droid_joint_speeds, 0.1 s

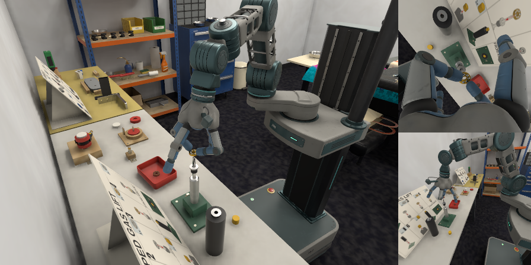R joints 36 -65 24 87 2 54 93, 625 131 999, 24 11 -97, 40 -91 0, 16, tips 0 -18 127, 97 0 156, 0 18 128, -97 0 155. Torso joints 582. Base. Camera 851 593 1403, -40 -75 -54, -88 47 0

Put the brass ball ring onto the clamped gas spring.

[0.01, 0.00, 0.02, 0.02, -0.01, -0.04, 0.00, 0.99, 0.000, 0.000, 0.000, 0.000, 0.000, 0.000, 0.000, 0.000, 0.000, 0.000, 0.000, 0.000, 0.000, 0.000, 0.000, 0.00]
